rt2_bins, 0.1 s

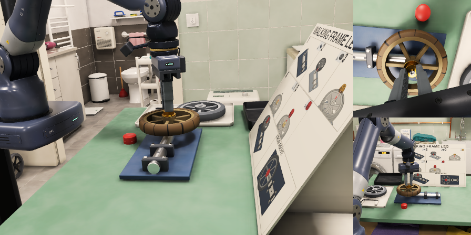R 579 -89 950, -2 1 -100, -52 85 1, 17. Base. Camera 869 -825 1170, -33 89 -30, 94 32 -7

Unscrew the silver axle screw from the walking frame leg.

0 128 128 128 128 128 95 254 128 128 128
